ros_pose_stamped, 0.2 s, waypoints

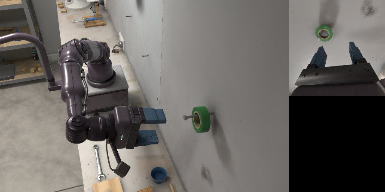R 552 68 424, 6 98 -20, -7 -20 -98, 66. Camera 972 -75 909, -73 20 -66, 27 96 -1
pose: {position: {x: 0.5517, y: 0.0683, z: 0.4239}, orientation: {x: -0.773, y: 0.046, z: 0.000, w: 0.632}}
gripper: {position: 0.0655}

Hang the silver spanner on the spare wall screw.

pose: {position: {x: 0.5208, y: 0.0506, z: 0.3846}, orientation: {x: -0.818, y: 0.038, z: 0.001, w: 0.574}}
gripper: {position: 0.0605}
